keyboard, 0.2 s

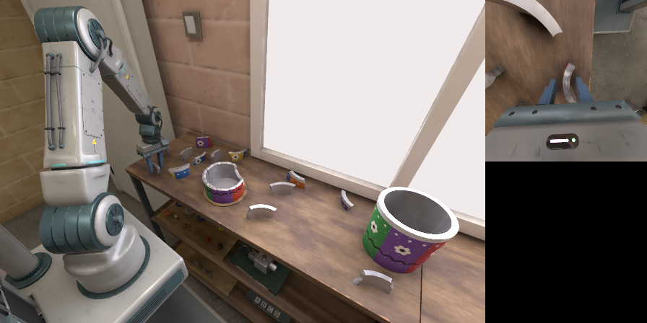R -375 551 710, -11 99 -9, -56 -14 -82, 38. Camera 579, -1 60 80, 100 2 0

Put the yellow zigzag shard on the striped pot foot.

> a1 f5 s1
